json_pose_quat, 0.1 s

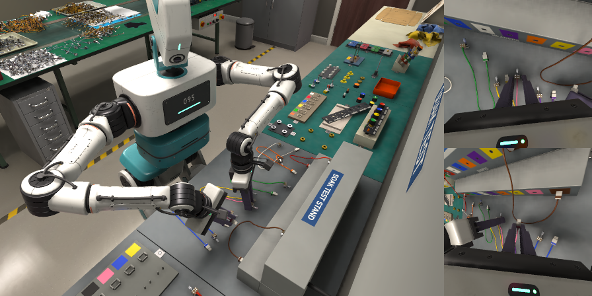R 455 -122 68, 9 58 -81, 12 -81 -57, 11. L 437 0 22, 16 9 -98, 48 -88 0, 23. Base. Camera 808 -541 820, -52 56 -65, 72 69 2
{"right": {"position": [0.455, -0.122, 0.068], "rotation": [0.304, -0.950, -0.042, -0.062], "gripper": 0.011}, "left": {"position": [0.437, 0.000, 0.022], "rotation": [0.025, -0.965, -0.245, -0.091], "gripper": 0.023}, "base": [0.000, 0.000, 0.000]}

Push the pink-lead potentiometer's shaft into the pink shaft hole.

{"right": {"gripper": 0.000}, "left": {"position": [0.439, 0.001, 0.015], "rotation": [0.024, -0.965, -0.245, -0.092]}}
